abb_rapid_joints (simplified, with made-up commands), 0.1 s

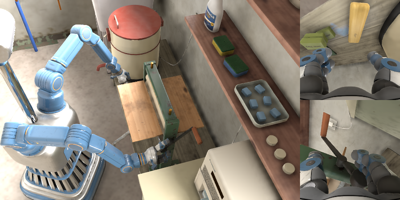R joints -12 72 -17 78 151 62 -8, 733 4 818, 85 52 6, 22 -26 -94, 66, tips 0 -72 116, 11 12 112, -15 22 117. L joints 79 50 20 99 -64 -2 -89, 335 577 579, 46 10 -88, -21 98 0, 73, tips 0 49 116, 15 -47 118, -16 -47 117. Torso joints 25. Camera 784 -669 2163, -13 58 -80, 97 26 3
T_ROB_R: MoveAbsJ [-11.6,72.1,-16.8,77.8,151.2,62.2,-8.3], v10, fine, tool0;
T_ROB_R: g_MoveTo 65.9;
T_ROB_R: Set_thumb [0.0,-71.8,115.6];
T_ROB_R: Set_index [10.7,11.7,112.0];
T_ROB_R: Set_middle [-14.8,21.6,116.9];
T_ROB_L: MoveAbsJ [78.6,50.3,19.9,99.1,-64.1,-2.3,-88.6], v10, fine, tool0;
T_ROB_L: g_MoveTo 73.2;
T_ROB_L: Set_thumb [0.0,48.6,115.7];
T_ROB_L: Set_index [14.9,-47.2,117.5];
T_ROB_L: Set_middle [-15.5,-47.2,117.5];
Set_torso [24.6];

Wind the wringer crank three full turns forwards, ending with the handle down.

T_ROB_R: MoveAbsJ [-8.9,76.6,-17.3,79.4,150.9,70.3,-11.3], v400, fine, tool0;
T_ROB_R: g_MoveTo 65.7;
T_ROB_R: Set_thumb [0.0,-71.6,115.8];
T_ROB_R: Set_index [11.5,11.5,112.2];
T_ROB_R: Set_middle [-14.2,21.8,117.0];
T_ROB_L: g_MoveTo 73.8;
T_ROB_L: Set_thumb [0.0,49.6,115.6];
T_ROB_L: Set_index [14.9,-47.8,117.4];
T_ROB_L: Set_middle [-15.5,-47.1,117.4];
